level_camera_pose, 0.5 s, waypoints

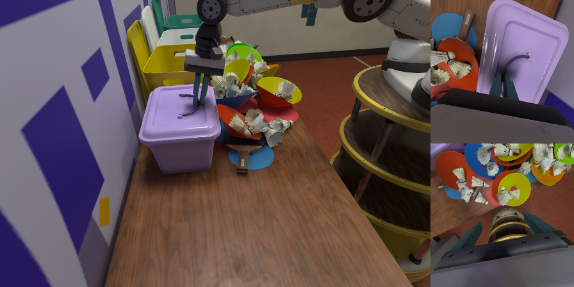R 296 183 913, 0 100 0, 14 0 99, 110. L -68 363 705, -23 97 -2, -97 -23 -9, 9. Camera 542, -3 60 80, 100 4 0
R574546478500600500514500599110 L483591426477597498403477491009

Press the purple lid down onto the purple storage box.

L483591426477597498403477491019
